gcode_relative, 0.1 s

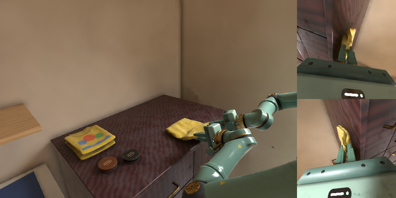R 514 -68 48, 91 16 -38, -38 -6 -92, 8. L 516 69 48, 91 -16 -38, 37 -7 93, 6. Base. Camera 174 669 487, 69 -64 -35, -69 -72 -6

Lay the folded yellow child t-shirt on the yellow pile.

T1 G91 G1 X2.5 Y0.0 Z6.9 A-0.1 B0.8 C0.0 S6.5
T2 G91 G1 X2.9 Y0.0 Z6.7 A0.0 B0.6 C0.0 S5.9
